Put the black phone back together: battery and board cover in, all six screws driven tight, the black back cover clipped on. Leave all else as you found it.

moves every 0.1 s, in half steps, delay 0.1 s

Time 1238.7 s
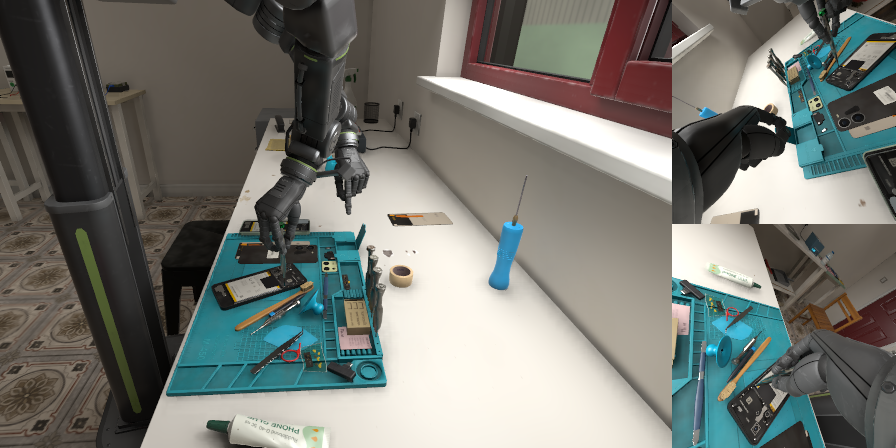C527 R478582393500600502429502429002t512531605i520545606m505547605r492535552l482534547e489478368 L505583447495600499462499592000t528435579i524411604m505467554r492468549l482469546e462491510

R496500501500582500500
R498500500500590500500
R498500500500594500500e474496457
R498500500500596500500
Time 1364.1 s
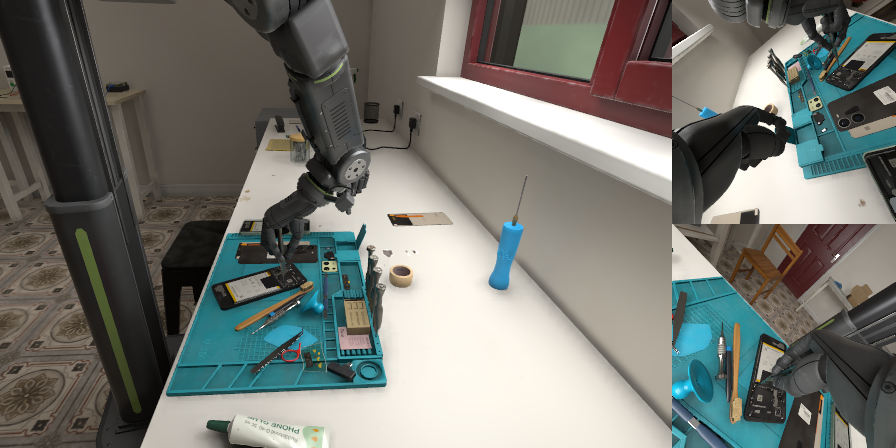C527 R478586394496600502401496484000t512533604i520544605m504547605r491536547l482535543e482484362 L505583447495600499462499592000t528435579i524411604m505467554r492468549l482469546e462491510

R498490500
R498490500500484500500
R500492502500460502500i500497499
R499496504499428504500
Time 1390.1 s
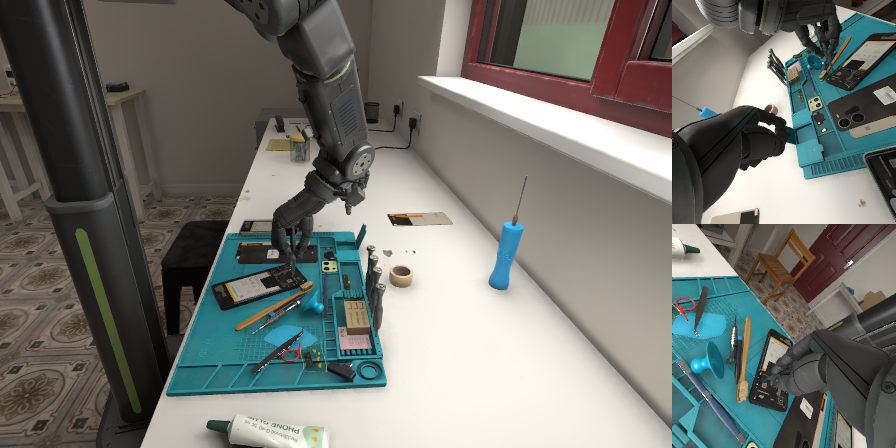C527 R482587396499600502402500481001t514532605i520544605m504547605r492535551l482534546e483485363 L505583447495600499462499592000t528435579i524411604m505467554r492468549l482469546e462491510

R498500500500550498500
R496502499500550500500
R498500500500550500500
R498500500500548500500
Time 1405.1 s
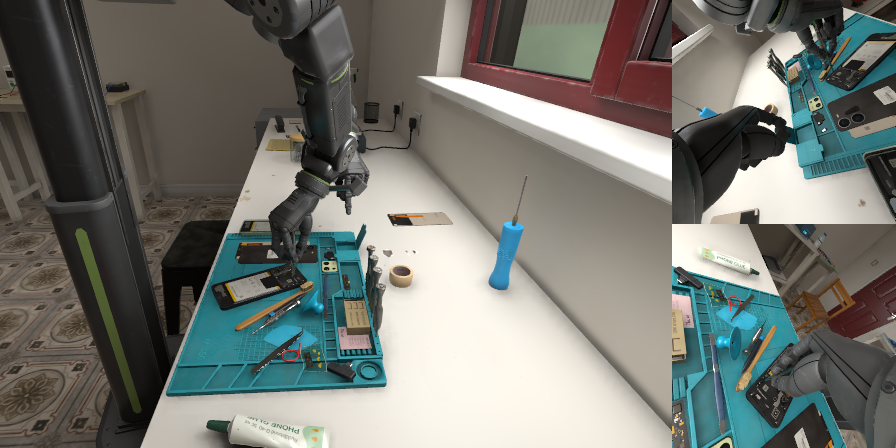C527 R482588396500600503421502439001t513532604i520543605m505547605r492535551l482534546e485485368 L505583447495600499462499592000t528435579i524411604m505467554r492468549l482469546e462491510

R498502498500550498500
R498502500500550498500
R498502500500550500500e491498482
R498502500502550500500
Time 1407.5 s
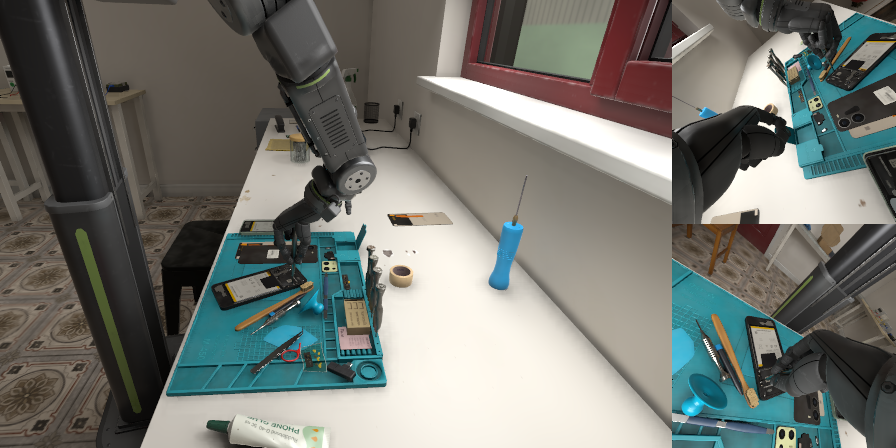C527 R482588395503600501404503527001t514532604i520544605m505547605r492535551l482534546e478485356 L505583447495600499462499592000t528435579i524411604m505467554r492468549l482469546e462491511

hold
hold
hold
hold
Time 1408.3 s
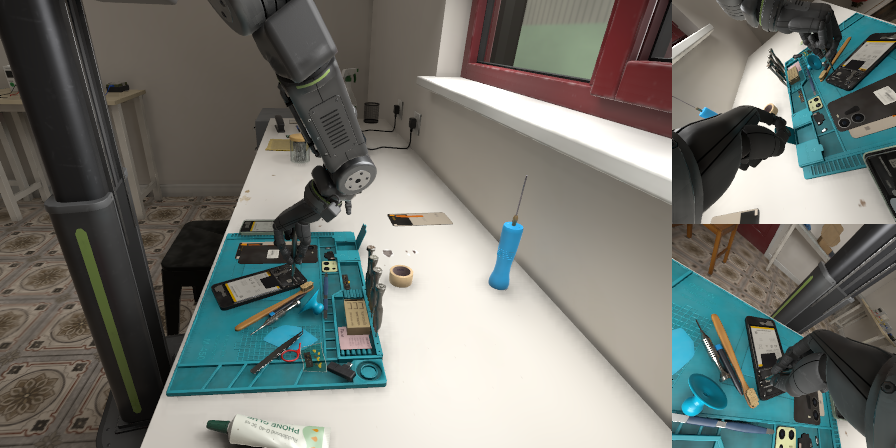C527 R482588395503600501404503527001t514532604i520544605m505547605r492535551l482534546e478485356 L505583447495600499462499592000t528435579i524411604m505467554r492468549l482469546e462491511

hold
hold
hold
hold
hold
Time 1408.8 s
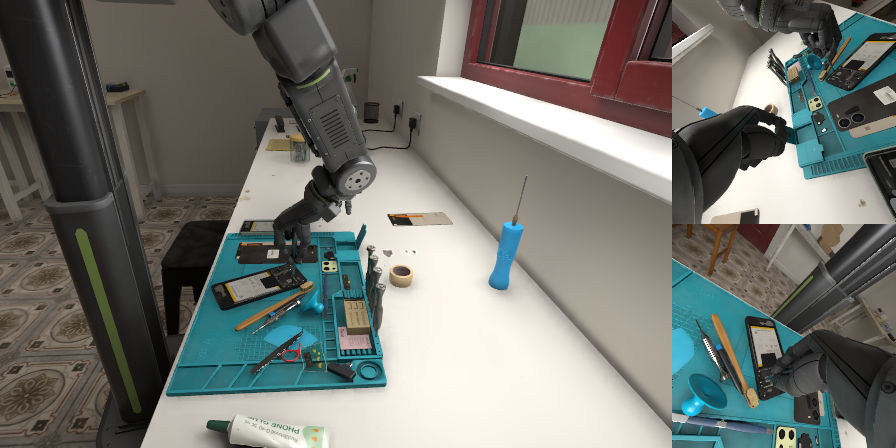C527 R482588395503600501404503527001t514532604i520544605m505547605r492535551l482534546e478485356 L505583447495600499462499592000t528435579i524411604m505467554r492468549l482469546e462491511

hold
hold
hold
hold
hold
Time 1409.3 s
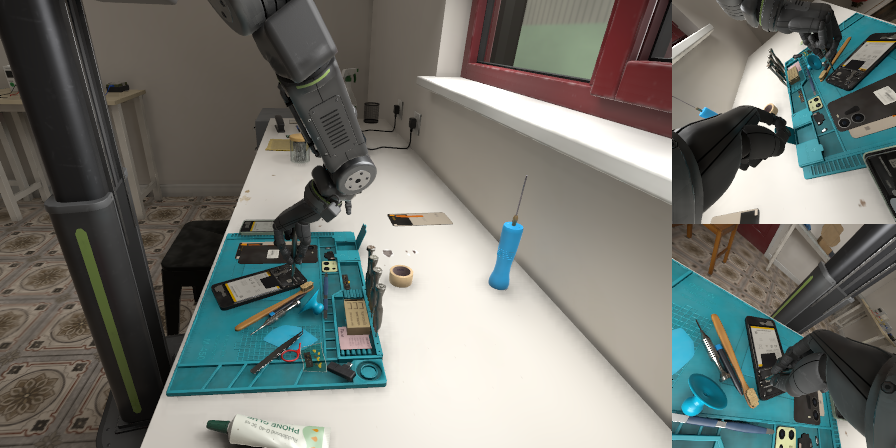C527 R482588395503600501404503527001t514532604i520544605m505547605r492535551l482534546e478485356 L505583447495600499462499592000t528435579i524411604m505467554r492468549l482469546e462491511

hold
hold
hold
hold
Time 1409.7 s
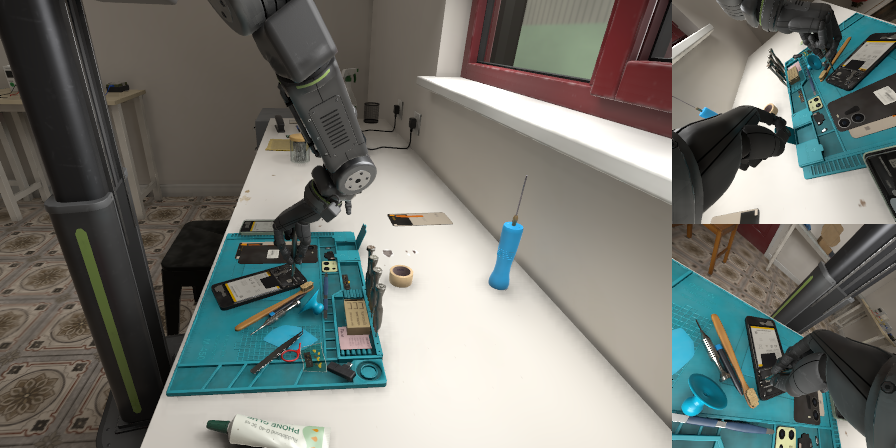C527 R482588395503600501404503527001t514532604i520544605m505547605r492535551l482534546e478485356 L505583447495600499462499592000t528435579i524411604m505467554r492468549l482469546e462491511

hold
hold
hold
hold
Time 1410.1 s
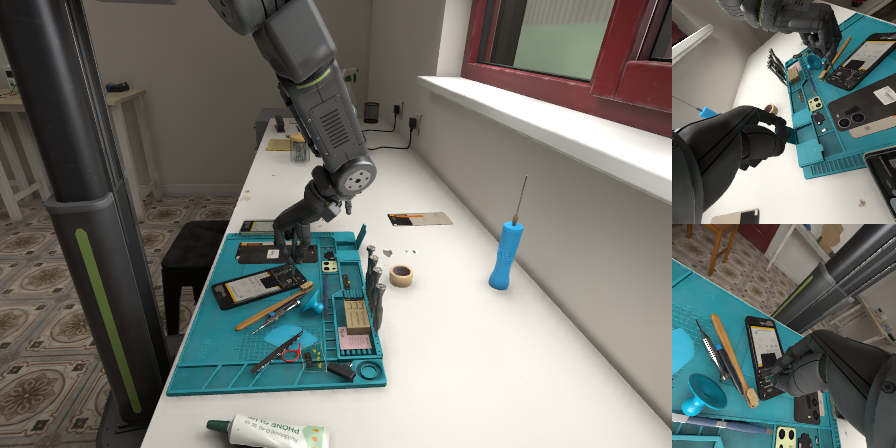C527 R482588395503600501404503527001t514532604i520544605m505547605r492535551l482534546e478485356 L505583447495600499462499592000t528435579i524411604m505467554r492468549l482469546e462491511

hold
hold
hold
R498498502
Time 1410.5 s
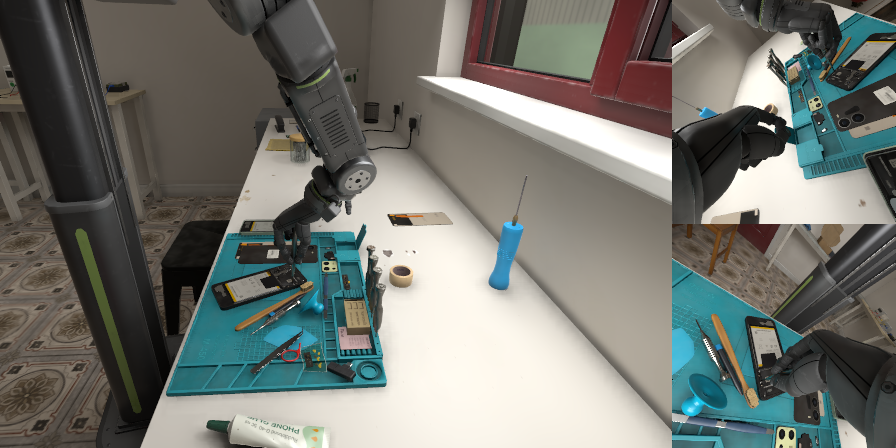C527 R482588395503600501404503527000t514532604i520544605m505547605r492535551l482534546e478485356 L505583447495600499462499592000t528435579i524411604m505467554r492468549l482469546e462491511

R498494502t499504499
R498488502
R498482502500496500500
R498484502500482500500
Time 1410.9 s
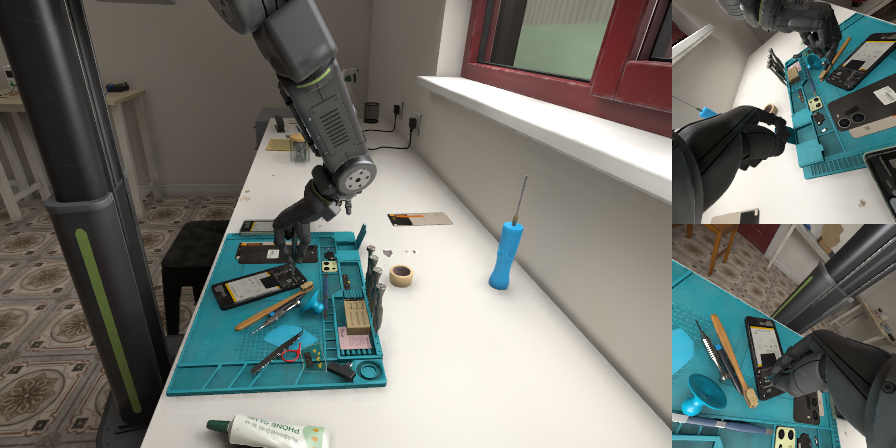C527 R482588395503600501404503527001t514532604i520544605m505547605r492535551l482534546e478484356 L506583447495600499462499592000t528435579i524411604m505467554r492468549l482469546e462491511

R498490502500462500500
R497496504500438500500
R497498506500418498500
R497500506500400498500e536502552
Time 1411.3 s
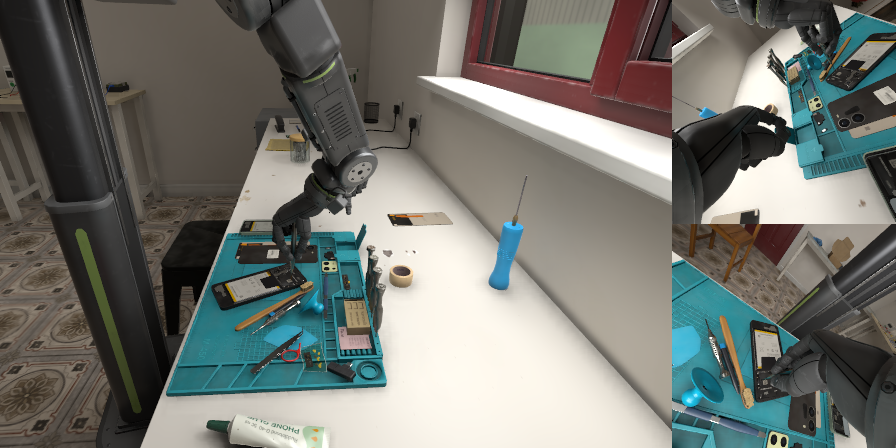C527 R482586395503600502400503505001t514532605i520544605m505547605r492535551l482534546e480484359 L505583447495600499462499592000t528435579i524411604m505467554r492468549l482469546e462491511

R497500504498390498500
R497500504498388498500
R497498504498394498500
R497498504500410498500
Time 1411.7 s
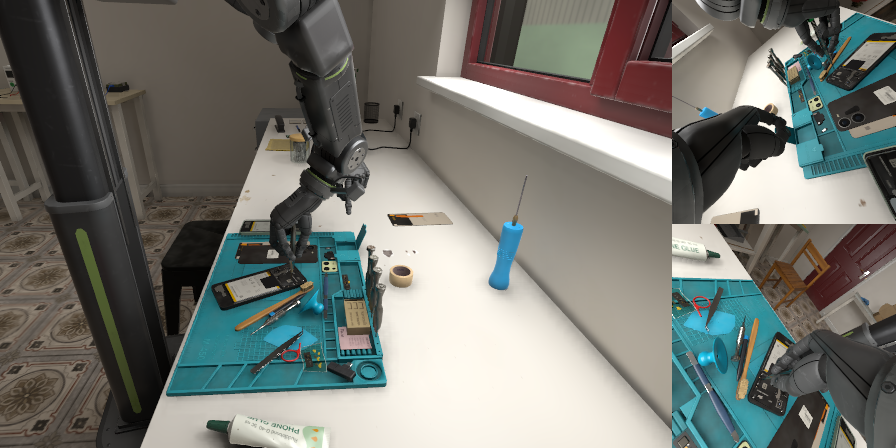C527 R482586395502600504414504449001t514532605i520544605m505547605r492535551l482534546e486484367 L506583447495600499462499592000t528435579i524411604m505467554r492468549l482469546e462491510

R498498502500428498500
R498498502500454498500
R498500502
R498500502498492500500
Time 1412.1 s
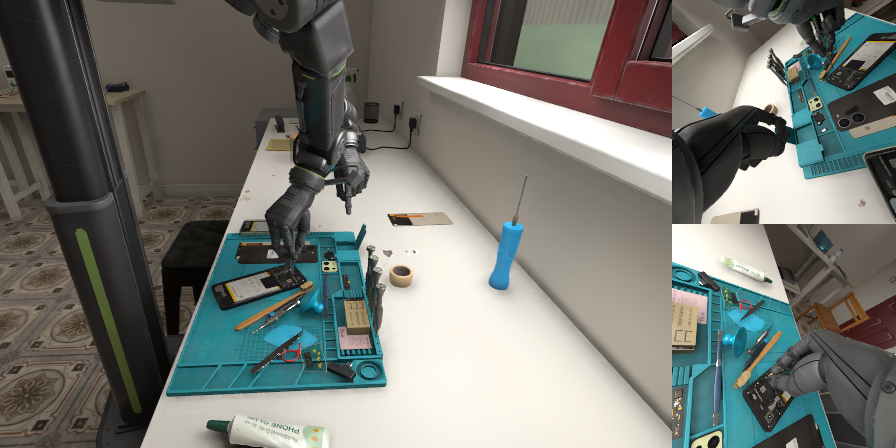C527 R482586396501600505440505420001t514532605i520544605m505547605r492535551l482534546e487484370 L505583447495600499462499592000t528435579i524411604m505467554r492468549l482469546e462491510

hold
hold
hold
hold
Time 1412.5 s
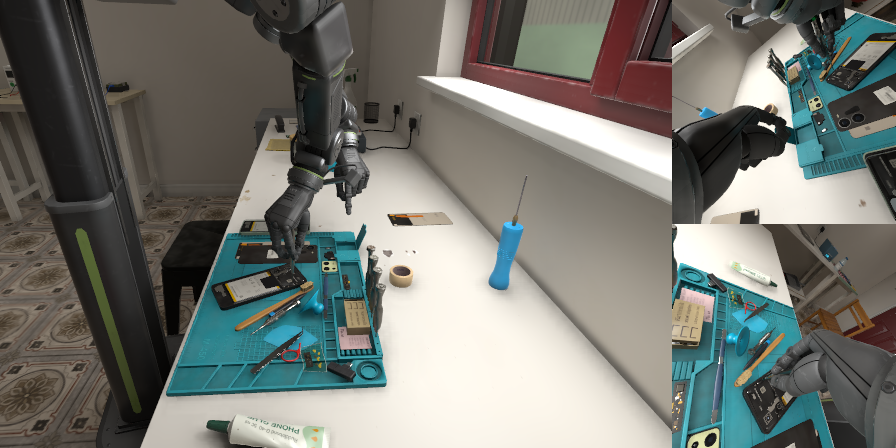C527 R482587396501600504441504419001t514532605i520544605m505547605r492535551l482534546e488484370 L506583447495600499462499592000t528435579i524411604m505467554r492468549l482469546e462491510

hold
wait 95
Rt501504498i499499499
hold
hold
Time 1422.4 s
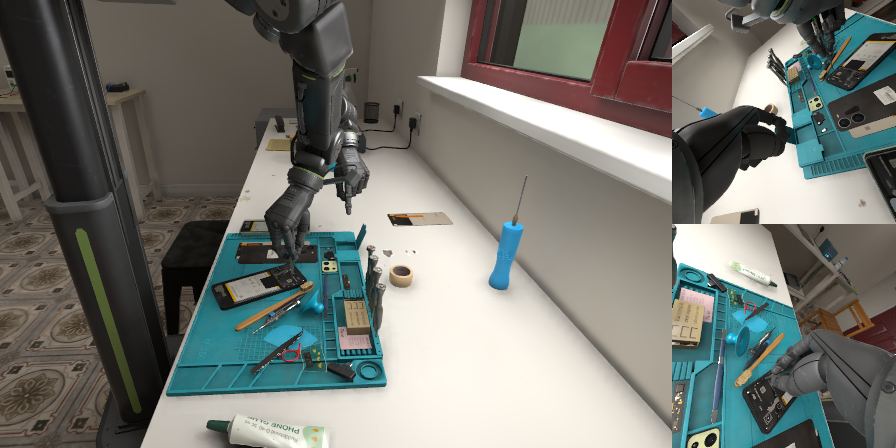C527 R482587396501600504441504419001t514532604i520544605m505547605r492535551l482534546e488484370 L506583447495600499462499592000t528435579i524411604m505467554r492468549l482469546e462491510

R498498502502500498500
R498500502507500497500
R498500500511500498500t498504499i500497499m501498499
R498502500511500498500
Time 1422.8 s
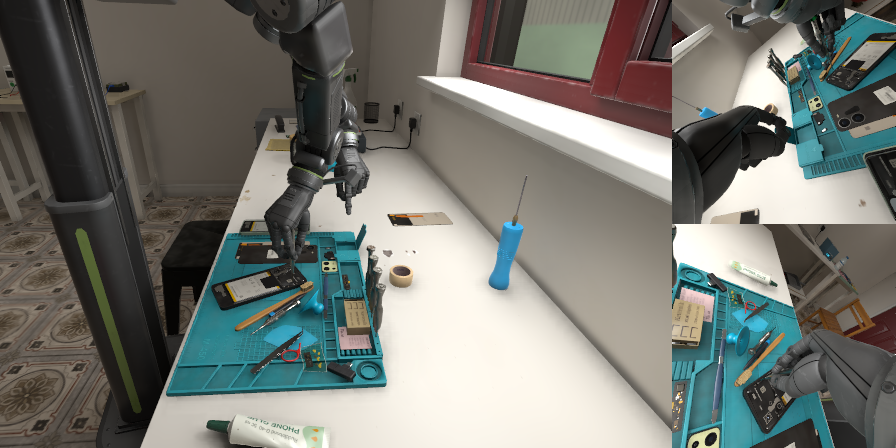C527 R482587396502600506442506419001t515532604i520545605m505547605r492535551l482534546e487484369 L506583447495600499462499592000t528435579i524411604m505467554r492468549l482469546e462491510

R498500500509500497500
hold
hold
hold
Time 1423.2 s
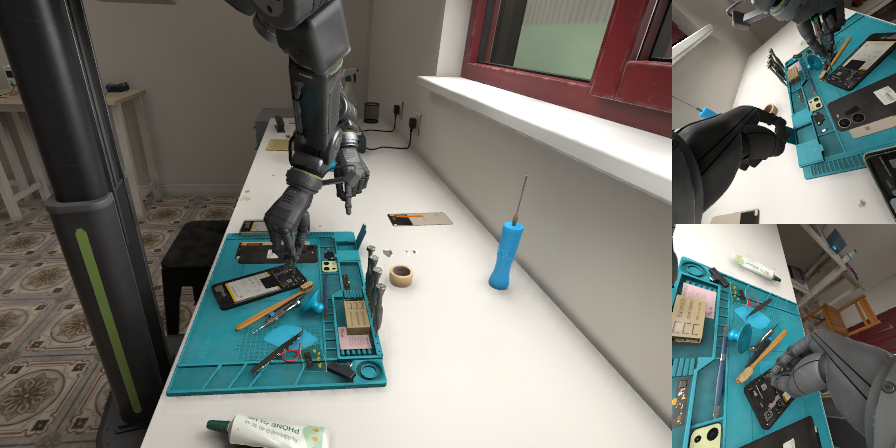C527 R482587396503599511442511420001t514532604i521544605m505547605r492535551l482534546e487483367 L505583446495600499462499592000t528435579i524411604m505467554r492468549l482469546e462491510

Rt500504499i499498500
hold
hold
hold
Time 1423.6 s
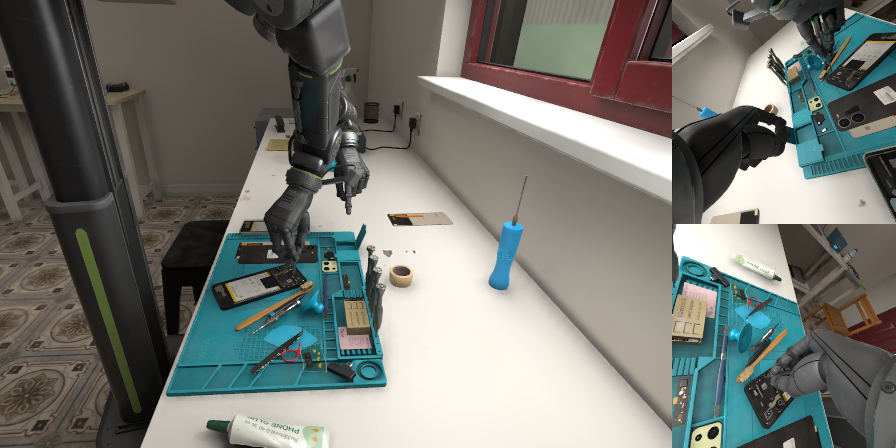C527 R482587396503599511442511420001t514532604i520544605m505548605r492535551l482534546e487483367 L506583447495600499462499592000t528435579i524411604m505467554r492468549l482469546e462491510

hold
hold
R495502503t501505499
R493504505
hold
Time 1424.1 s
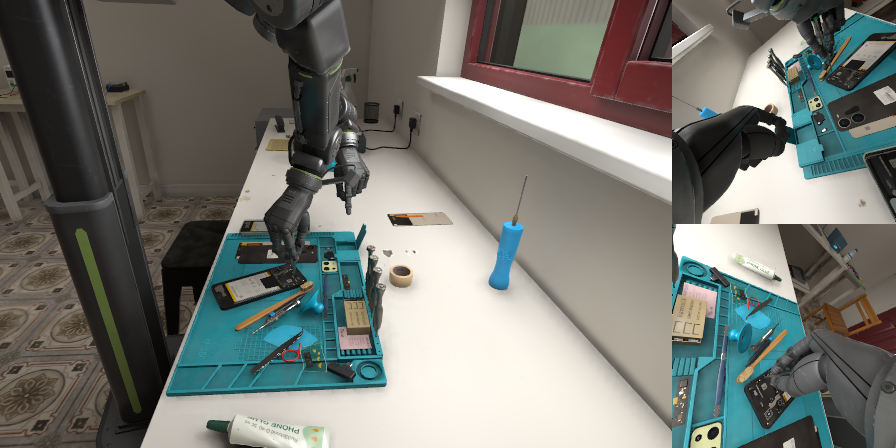C527 R482587396503599511442511420001t514532604i520544606m505548605r492535551l482534546e486483368 L506583447495600499462499592000t528435579i524411604m505467554r492468549l482469546e462491510

R495502503
R498502502
R498504502
hold
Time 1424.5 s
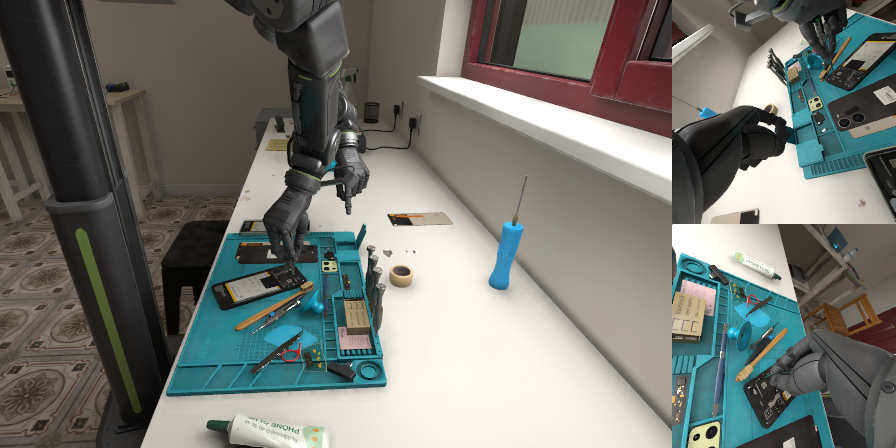C527 R482588396503599511442511420001t515533605i520544606m505548605r492535551l482534546e486484368 L506583447495600499462499592000t528435579i524411604m505467554r492468549l482469546e462491510

R498502502
hold
hold
hold
